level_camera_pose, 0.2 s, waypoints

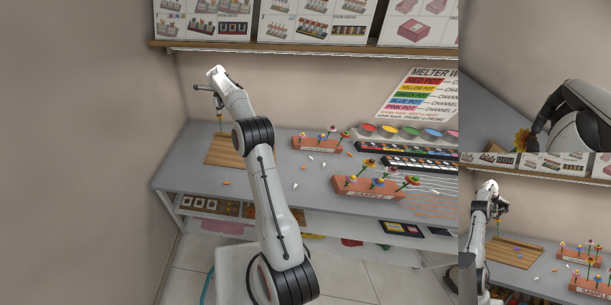R -56 505 853, 0 100 0, 13 0 99, 3, tips 25 47 155, 26 80 157, 9 63 92, -14 60 82, -31 58 74. Base. Camera 688, 0 71 71, 100 0 0
R486626463500600500513500599003t500500500i500500500m500500500r500500500l500500500 B500500500

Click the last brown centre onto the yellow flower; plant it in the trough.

R486628463500600500513500599000t500508497i501493497m500501498r500500499l501501499 B501501500
